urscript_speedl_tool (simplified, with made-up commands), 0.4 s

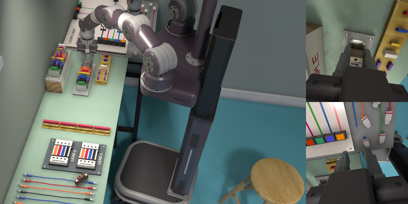R 23 1256 1709, -1 100 0, 100 1 -6, 37. L -192 1323 1530, 0 100 0, 100 0 -7, 29. Base. Camera 1378, 8 72 69, 99 -11 0

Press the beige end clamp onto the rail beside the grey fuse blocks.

right: speedl(in_tool([-0.002, 0.001, 0.001, 0.00, 0.00, 0.00]), a=5)
right: rq_move(154)
left: speedl(in_tool([-0.001, 0.003, 0.022, 0.00, 0.00, 0.00]), a=5)
left: rq_move(255)
set_base([0.000, 0.000, 0.000])
